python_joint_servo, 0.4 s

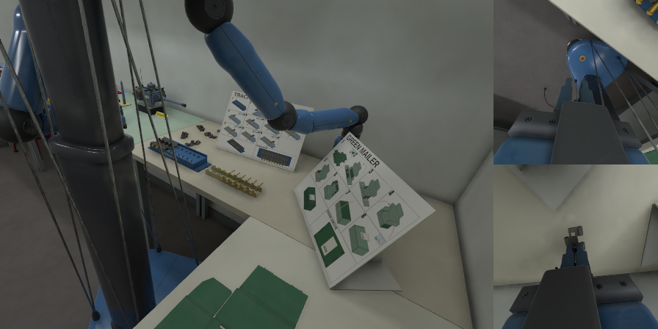R joints 56 36 60 0 -95 141, 395 -683 80, 0 0 -100, 30 95 0, 7. L joints 2 -42 143 0 -101 -2, 185 220 89, 0 0 -100, 0 -100 0, 17. Torso joints 719. Base. Camera -556 -468 547, 86 16 -49, 24 -97 9
right.servo_j([0.978, 0.624, 1.040, 0.000, -1.660, 2.468])
right.gripper.move(0.007)
left.servo_j([0.040, -0.727, 2.491, 0.000, -1.765, -0.040])
left.gripper.move(0.017)
torso.move(0.719)
base.move(0.000, 0.000, 0.000)

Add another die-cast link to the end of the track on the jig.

right.servo_j([0.922, 0.401, 1.442, -0.004, -1.839, 1.872])
right.gripper.move(0.000)
left.servo_j([0.043, -0.728, 2.490, 0.000, -1.764, -0.043])
